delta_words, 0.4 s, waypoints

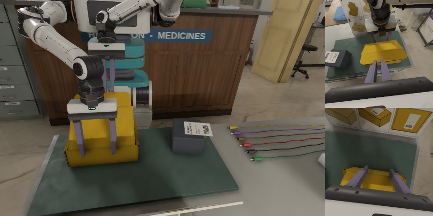R -175 444 444, 3 98 -18, -98 0 -18, 80. L -178 325 639, 10 80 -60, -98 0 -17, 14. Base. Camera 1329, 3 53 85, 100 -5 0

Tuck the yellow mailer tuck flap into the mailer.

R left 1 down 1 away 1 tipaway 0 close 1 L right 1 down 34 near 3 tipnear 5 tipright 1 open 1 B500500500
